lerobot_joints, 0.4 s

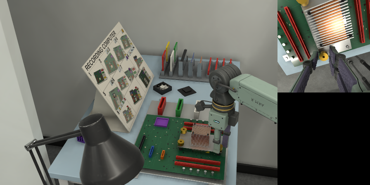R joints -98 93 86 137 85 91 -20, 511 161 62, 0 0 -100, -32 -95 0, 27. Torso joints 621. Base. Camera 509 1024 809, 24 -81 -54, -97 -25 -5
{"j1.pos": -98.2, "j2.pos": 92.9, "j3.pos": 85.7, "j4.pos": 137.1, "j5.pos": 84.8, "j6.pos": 90.9, "j7.pos": -20.2, "grip.pos": 23, "t1.pos": 620.7, "forward.pos": 0.0, "left.pos": 0.0, "turn_left.pos": 0.0}

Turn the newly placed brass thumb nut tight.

{"j1.pos": -98.4, "j2.pos": 94.4, "j3.pos": 86.2, "j4.pos": 137.1, "j5.pos": 84.0, "j6.pos": 89.3, "j7.pos": -60.2, "grip.pos": 10, "t1.pos": 620.7, "forward.pos": 0.1, "left.pos": -0.1, "turn_left.pos": 0.0}
